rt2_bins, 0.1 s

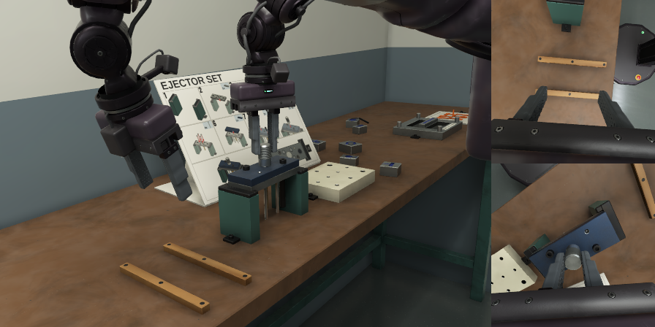R 510 -4 155, 0 0 -100, 45 89 0, 24. L 482 264 164, 0 -34 -94, -100 0 0, 75. Base. Camera -15 655 375, 63 -72 -29, -76 -65 -4

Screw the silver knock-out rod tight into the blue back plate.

0 128 128 128 127 129 88 255 128 128 128 128 128 128 81 128 128 128
